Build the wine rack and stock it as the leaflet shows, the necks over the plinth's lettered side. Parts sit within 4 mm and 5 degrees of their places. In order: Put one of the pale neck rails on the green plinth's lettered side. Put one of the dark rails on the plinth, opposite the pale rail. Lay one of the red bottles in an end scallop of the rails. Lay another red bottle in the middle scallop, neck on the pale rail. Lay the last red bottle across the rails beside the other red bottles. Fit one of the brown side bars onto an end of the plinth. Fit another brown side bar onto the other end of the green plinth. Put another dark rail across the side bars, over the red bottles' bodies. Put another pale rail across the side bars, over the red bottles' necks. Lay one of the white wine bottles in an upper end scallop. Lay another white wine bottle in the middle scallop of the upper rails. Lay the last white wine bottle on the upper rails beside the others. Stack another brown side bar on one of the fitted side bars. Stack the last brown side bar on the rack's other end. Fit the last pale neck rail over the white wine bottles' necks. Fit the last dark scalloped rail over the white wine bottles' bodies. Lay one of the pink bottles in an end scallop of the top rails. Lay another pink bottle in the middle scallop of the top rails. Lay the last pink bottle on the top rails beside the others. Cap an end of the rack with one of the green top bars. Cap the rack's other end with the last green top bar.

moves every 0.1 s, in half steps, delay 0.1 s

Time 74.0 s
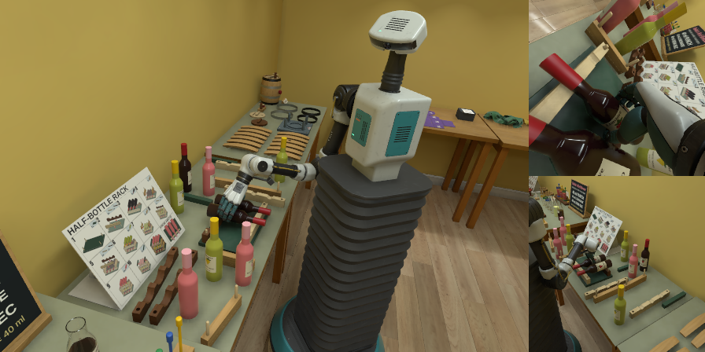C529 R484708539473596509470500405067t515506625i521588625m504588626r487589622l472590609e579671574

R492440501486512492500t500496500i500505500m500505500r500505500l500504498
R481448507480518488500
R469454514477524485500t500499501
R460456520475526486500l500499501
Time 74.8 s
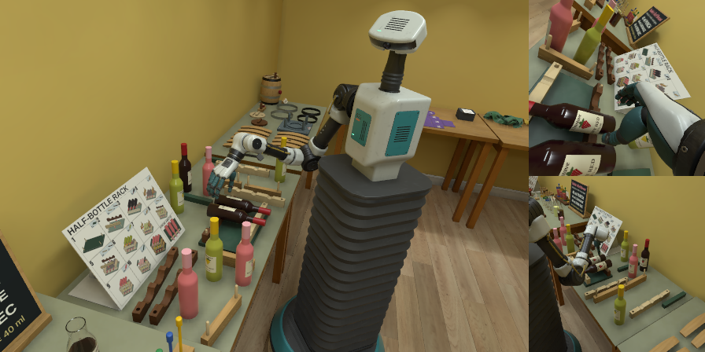C529 R474686544488599488444483419076t515501625i521593625m504593626r488593622l472593608e565664592

R449450530477526485500
R450450532475526486500
R454454531476524488500
R456456532476524488500
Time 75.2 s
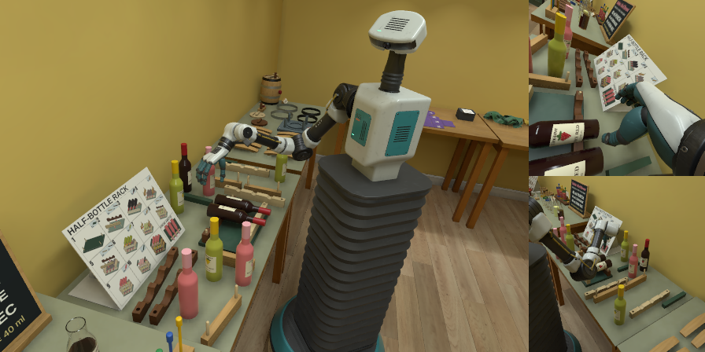C529 R463676550495596473427478435077t515501625i521593625m504593626r488593622l473591609e556656601

R468464523481518490500
R485480510
hold
hold
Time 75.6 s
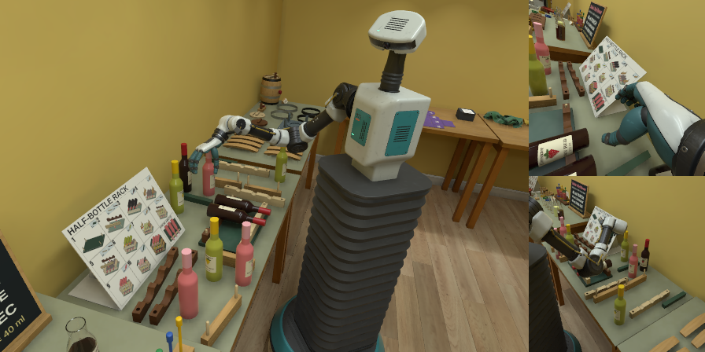C529 R456669555498592461418476447077t515501625i521593625m504593626r488593622l473591609e551651606

hold
hold
B500500499
R502496499 B504498489
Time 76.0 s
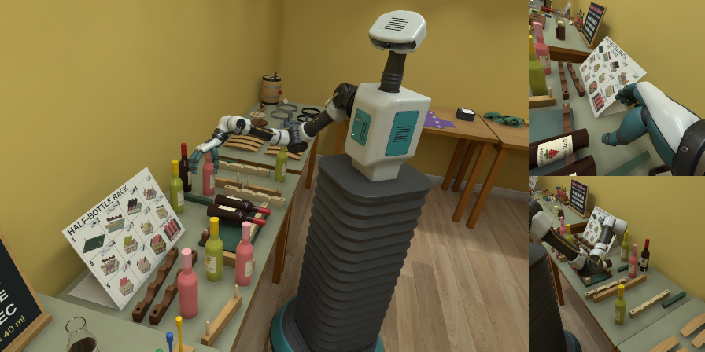C529 R456669555498592461419476447077t515501625i521593625m504593626r488593622l473591609e551651606

B510495472
B516491455
B519489445
B519489445
